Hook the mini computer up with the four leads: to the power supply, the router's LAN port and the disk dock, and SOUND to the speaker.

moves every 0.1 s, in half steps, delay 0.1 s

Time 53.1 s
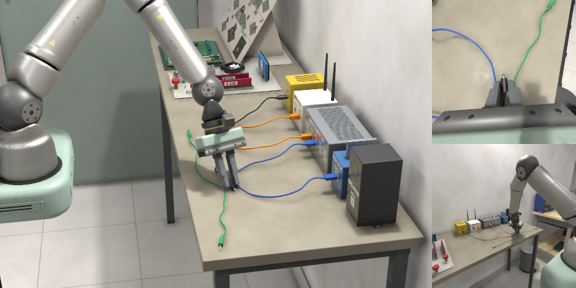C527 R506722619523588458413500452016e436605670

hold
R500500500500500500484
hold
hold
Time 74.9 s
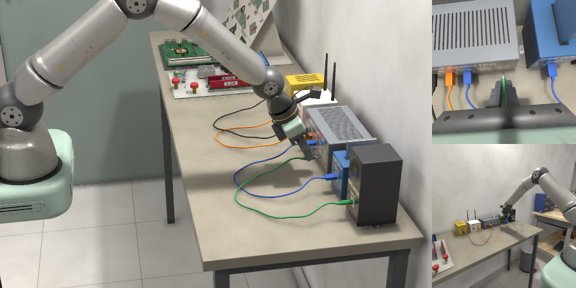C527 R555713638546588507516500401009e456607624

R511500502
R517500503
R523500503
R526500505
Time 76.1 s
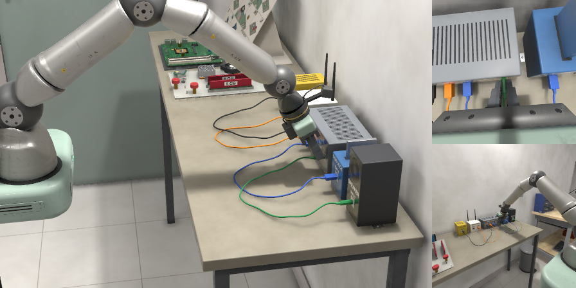C527 R560713638546588507516500401009e459610624

R496500501
hold
hold
R500500500
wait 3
R500500500500500500513
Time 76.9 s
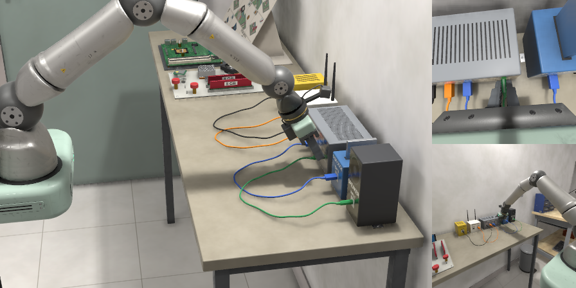C527 R560713638546588507516500401009e459610624

R498500500
hold
hold
hold
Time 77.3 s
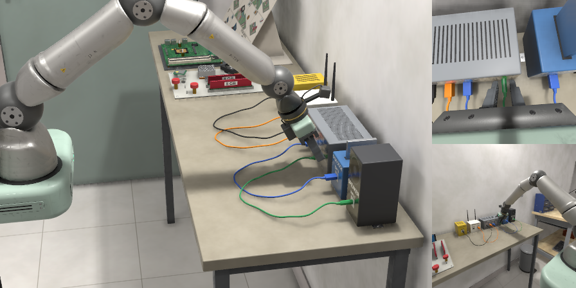C527 R560713638546588507516500401022e459610624

hold
R491480498500500500540
R481458496500500500540
R464436495500500500540
R451426491500500500522
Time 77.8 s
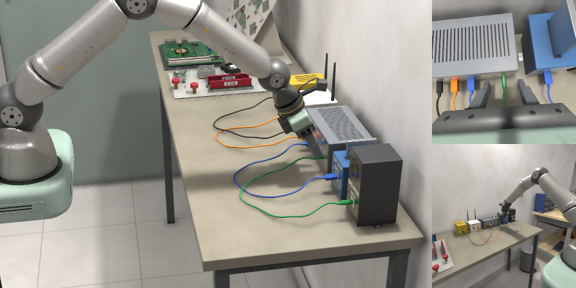C527 R556705638547588507516500401064e453603624

R437424490
R434432489
R447450492
R464470495
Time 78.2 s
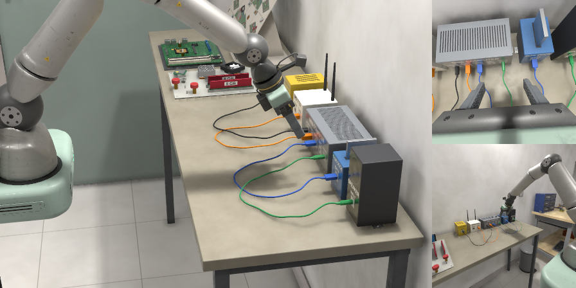C527 R543690635547588507516500401077e439591622

R483486497
hold
hold
hold
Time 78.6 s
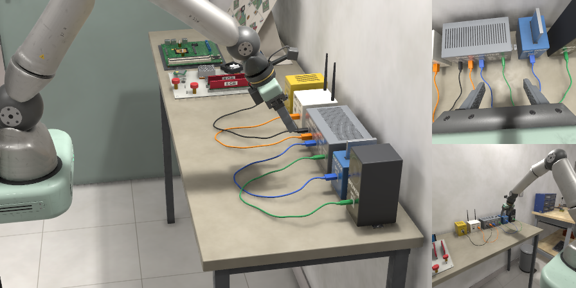C527 R540688635547588507516500401077e436589621

hold
hold
hold
hold
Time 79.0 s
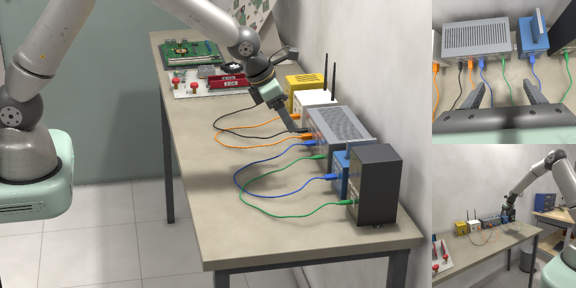C527 R540688635547588507516500401077e436589621

hold
hold
hold
hold
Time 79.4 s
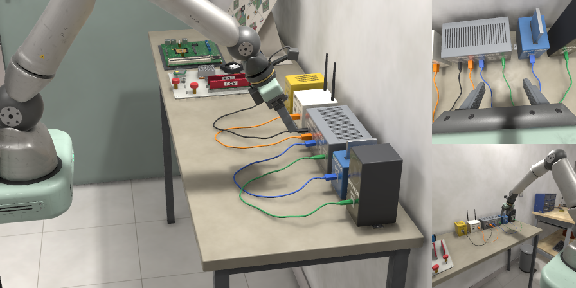C527 R540688635547588507516500401077e436589622

done
